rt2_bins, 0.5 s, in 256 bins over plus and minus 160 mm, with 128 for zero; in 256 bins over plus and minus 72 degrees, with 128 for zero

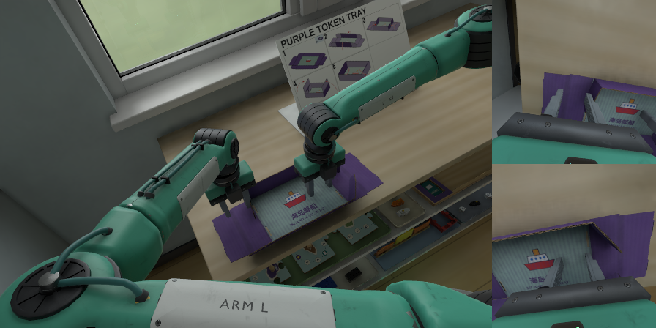R 509 164 14, 0 0 -100, -1 -100 0, 44. L 547 377 42, 1 0 -100, -2 -100 0, 44. Base. Camera 109 440 633, 67 -17 -72, -42 -89 -18

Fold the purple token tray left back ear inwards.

0 128 128 128 128 128 128 153 129 90 144 128 128 128 154 128 128 128
